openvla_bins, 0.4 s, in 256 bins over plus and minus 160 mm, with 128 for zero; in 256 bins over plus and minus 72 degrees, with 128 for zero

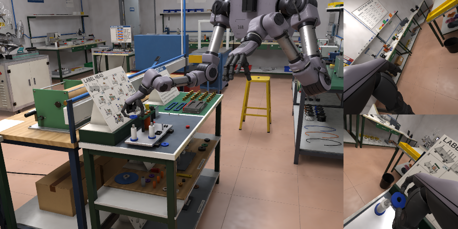R -191 16 1576, 2 97 24, -100 2 0, 21, tips 15 21 108, 23 70 109, 5 45 65, -12 42 57, -28 40 52. L 246 -137 1178, 1 100 9, 85 -6 53, 96, tips 15 12 123, 26 -105 124, 5 -106 125, -16 -106 122, -40 -102 103. Base. Camera 1424, -2 -95 -30

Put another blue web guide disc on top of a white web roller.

128 133 128 128 128 128 15 128 126 129 128 130 129 128 128 128 128 128 128 128 128 129 128 128 128 128 128 128 255 128 128 128 128 128 128 128 128 128 128 128 128 128 128 128 128 128 128
